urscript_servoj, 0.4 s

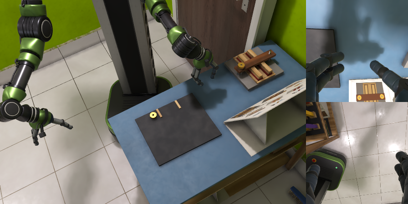R joints 7 28 55 34 -104 59, 598 -221 135, 2 0 -100, 45 -89 1, 126, tips 0 -75 146, 12 74 147, -12 74 147. L joints 27 -20 106 -45 -78 -80, 307 430 109, 15 16 -98, -45 89 7, 44, tips 0 31 146, 12 -30 146, -12 -29 146. Torso joints 786. Base. Camera 1111 340 1122, -55 -12 -82, -5 99 -11
servoj([0.1169, 0.4910, 0.9683, 0.5907, -1.8182, 1.0227]) # right
rq_move(0) # right
set_thumb([0.000, -0.075, 0.146]) # right
set_index([0.012, 0.074, 0.147]) # right
set_middle([-0.012, 0.074, 0.147]) # right
servoj([0.4670, -0.3423, 1.8493, -0.7877, -1.3647, -1.3897]) # left
rq_move(166) # left
set_thumb([0.000, 0.031, 0.146]) # left
set_index([0.012, -0.030, 0.146]) # left
set_middle([-0.012, -0.029, 0.146]) # left
set_torso([0.786])
set_base([0.000, 0.000, 0.0000])

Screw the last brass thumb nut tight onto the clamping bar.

servoj([0.1172, 0.4916, 0.9670, 0.5911, -1.8178, 1.0221]) # right
servoj([0.1000, -0.3627, 1.8205, -0.7869, -1.2592, -1.4331]) # left
set_index([0.012, -0.031, 0.146]) # left
set_middle([-0.012, -0.030, 0.146]) # left
set_base([0.000, 0.000, -0.0005])
